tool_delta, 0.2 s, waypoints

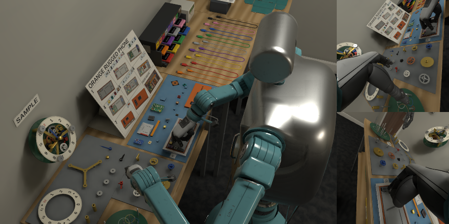R 44 1206 936, 0 100 0, -90 0 -43, 0, tips 22 44 80, 17 48 125, 6 44 74. L -111 1103 668, 0 100 0, 50 0 -87, 96, tips 15 12 123, 21 -106 124, 4 -106 125. Base. Camera 1253, -1 73 68, 100 1 0

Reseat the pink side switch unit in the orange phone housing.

R488507500500500502500t500500500i499501500m500500500 L501499500500500500500 B500500500
